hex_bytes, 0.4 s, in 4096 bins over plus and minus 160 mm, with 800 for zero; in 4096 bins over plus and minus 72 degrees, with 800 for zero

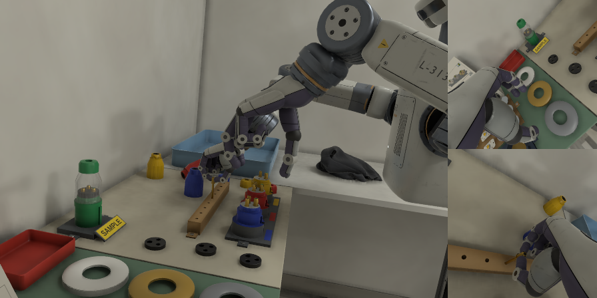R -1 315 989, -5 100 3, -84 -6 54, 0, tips 18 35 105, 19 55 107, 6 44 72, -10 40 64, -21 39 58. L 70 138 549, 0 100 0, 90 0 -44, 60, tips 15 -9 125, 24 -84 126, 6 -84 126, -10 -40 66, -22 -39 59. Camera 1171, 2 21 98, 100 -9 0

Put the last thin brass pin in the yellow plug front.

64C78D56C800800800FFF7F981E7FB7F77F17FA8018027D38027FE7D48008087EA800800800800800800616800800800800800800800800800800800800800800800
